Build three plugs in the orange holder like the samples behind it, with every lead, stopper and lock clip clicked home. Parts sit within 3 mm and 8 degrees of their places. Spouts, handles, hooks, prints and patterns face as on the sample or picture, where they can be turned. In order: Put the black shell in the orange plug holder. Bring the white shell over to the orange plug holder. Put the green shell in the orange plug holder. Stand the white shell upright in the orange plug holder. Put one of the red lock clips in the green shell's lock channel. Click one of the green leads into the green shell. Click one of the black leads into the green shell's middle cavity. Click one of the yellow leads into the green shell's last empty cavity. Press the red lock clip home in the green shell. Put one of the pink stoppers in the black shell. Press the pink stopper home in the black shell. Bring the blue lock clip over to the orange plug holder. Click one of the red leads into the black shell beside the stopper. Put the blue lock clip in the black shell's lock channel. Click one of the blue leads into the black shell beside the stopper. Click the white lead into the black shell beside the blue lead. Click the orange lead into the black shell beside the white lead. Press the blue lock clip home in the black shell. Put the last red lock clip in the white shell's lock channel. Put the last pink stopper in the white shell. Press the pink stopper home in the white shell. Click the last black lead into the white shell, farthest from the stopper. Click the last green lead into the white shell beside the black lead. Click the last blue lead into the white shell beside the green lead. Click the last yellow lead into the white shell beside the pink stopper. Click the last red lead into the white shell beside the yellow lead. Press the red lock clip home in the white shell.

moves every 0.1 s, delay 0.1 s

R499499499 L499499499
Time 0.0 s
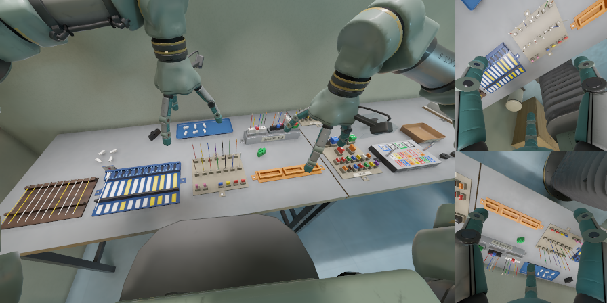C548 R555574324500600500400500491142t500418647i571541647m429541647e617541304 L473564335500600500600500509142t500582647i571459647m429459647e410514305

B501500496
B502499484
B504498468
B505498453
B507497441
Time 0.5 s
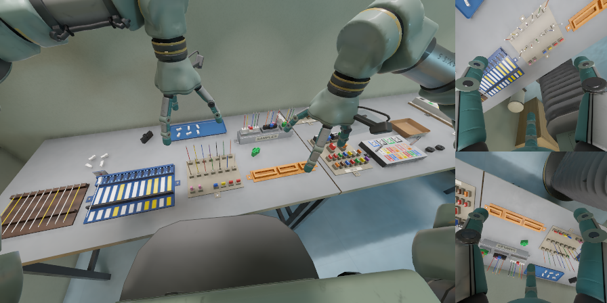C548 R555575324500600500400500491142t500418647i571541647m429541647e617541304 L473564335500600500600500509142t500582647i571459647m429459647e410514305

B508496433
B509496429
B508497429
R499498498 B508497433
B507497442
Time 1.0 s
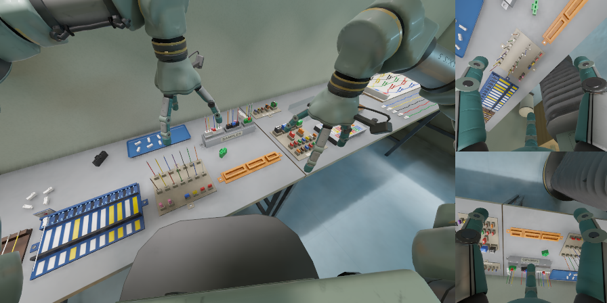C548 R555575323500600500400500491142t500418647i571541647m429541647e615541306 L473564335500600500600500509142t500582647i571459647m429459647e407514302

B506497453
B504498467
B502499482
hold
hold
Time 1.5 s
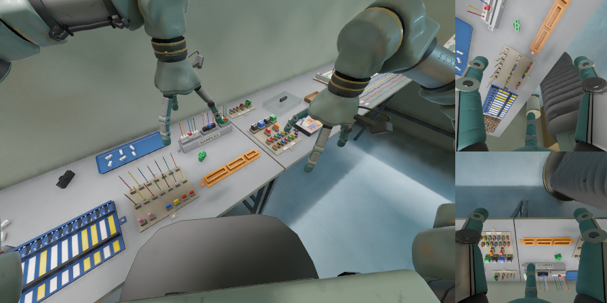C548 R555575323500600500400500491142t500418647i571541647m429541647e617541304 L472564334500600500600500509142t500582647i571459647m429459647e409514304

hold
hold
hold
hold
hold
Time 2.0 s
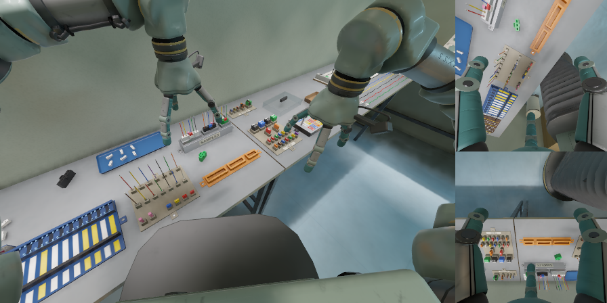C548 R555574324500600500400500491142t500418647i571541647m429541647e617541304 L473564335500600500600500509142t500582647i571459647m429459647e410514305

hold
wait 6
R506498499 L491501498t500495500i495503500m505503500
R516498500 L482505499t500488500i489506500m511506500
R532498502 L466511499t500488500i490506500m510506500
R546499503 L454515499t500490500i491505500m509505500
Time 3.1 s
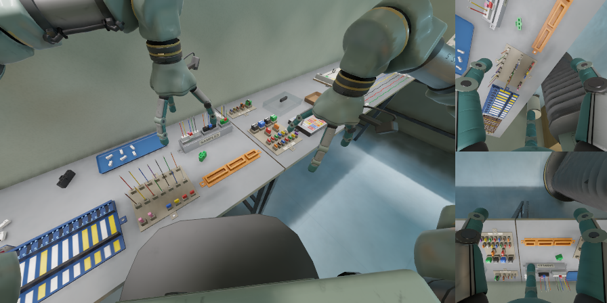C548 R559574324500600500400500491142t500418647i571541647m429541647e619540302 L469565335500600500600500509131t500574647i564463647m436463647e407514304

R556499504 L444518499t500494500i490506500m509506500
R559499504 L441520499500501500500t500495500i490506500m510506500
R555498504 L439521499t500495500i490506500m510506500
R548498503 L439521499t500494500i490506500m510505500
R534499502 L439521499t500493500i490506500m510505500
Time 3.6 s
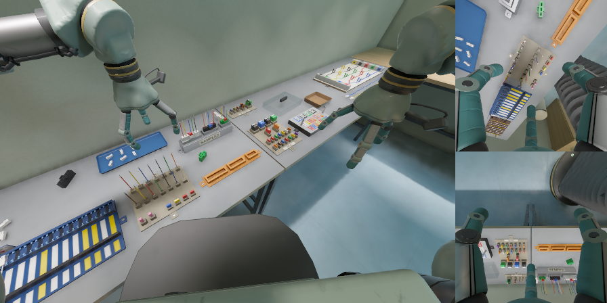C548 R586574327499600500400499491142t500418647i571541647m429541647e633541282 L441575335500600500600500509100t500563647i548472647m451472647e385523292

R522499501 L439520500t500492500i490506500m510506500
R510499500 L439520500500501500500t500491500i490506496m510506497
L439520500t500491499i490506491m510506492
L439521499t500491499i490506488m510506488
L439521499t500491498i490506489m510506488
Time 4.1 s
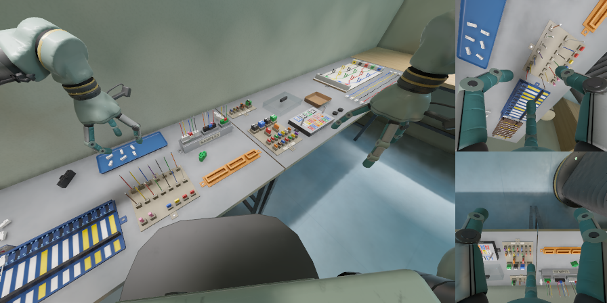C548 R592575327500600500400500491142t500418647i571541647m429541647e635542278 L416584335501600499600499508070t500551646i534481641m466480642e373528281

L440520499t500488493i492505493m509505492
L440520499501501501500t500488491i496502497m504502497
L440520499t500487488i497501499m503502499
L440520500t500488493i496502498m503502498
L440520500t500486497i484509491m515509491
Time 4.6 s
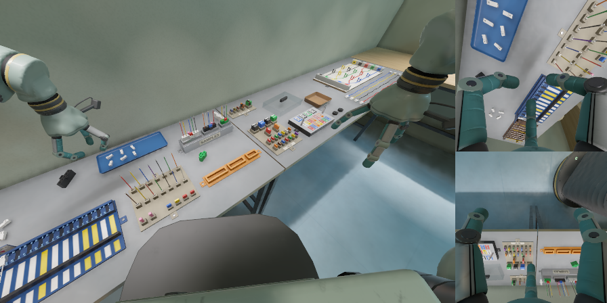C548 R592575327500600500400500491142t500418647i571541647m429541647e635542279 L388594335500600500600500507044t500533635i525486633m475486633e364535270

L440520500t500503502i499500500m501500500
L440521499t500503499i503498502
L440520499500501500500t500503498
L441520499t500498497i504498502
L441521499t500498499
